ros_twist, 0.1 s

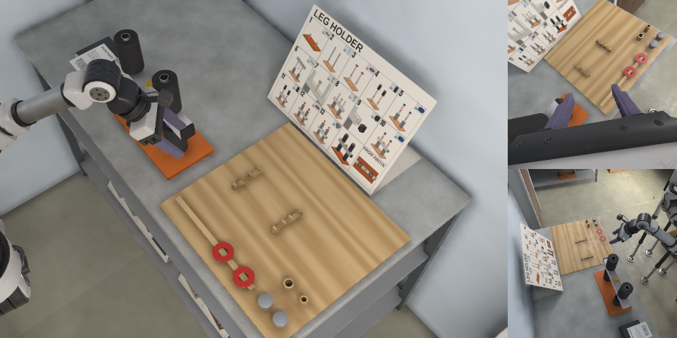R 698 81 1041, 42 -37 -83, -66 -75 1, 66. Camera 324 -583 2039, 37 41 -83, 74 -67 0

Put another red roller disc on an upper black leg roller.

twist: {linear: {x: -0.035, y: -0.171, z: -0.158}, angular: {x: 0.16, y: 0.15, z: 0.05}}
gripper: {position: 0.066}
